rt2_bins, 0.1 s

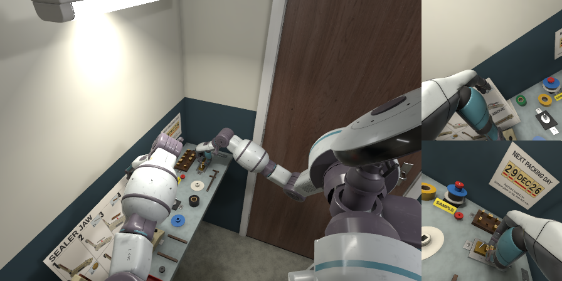R 624 -538 902, 4 -2 -100, 99 -16 5, 0, tips 21 42 152, 24 71 154, 9 55 79. L 687 -95 1151, 0 0 -100, -100 0 0, 119, tips 21 13 152, 30 -130 154, 6 -130 154. Base. Camera 224 475 1884, 26 -75 -60, -94 -34 1

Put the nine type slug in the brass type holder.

0 128 128 127 128 128 128 255 128 128 128 128 128 128 128 128 128 128 128 128 128 128 128 0 128 128 128 128 128 128 128 128 128 128 128 128
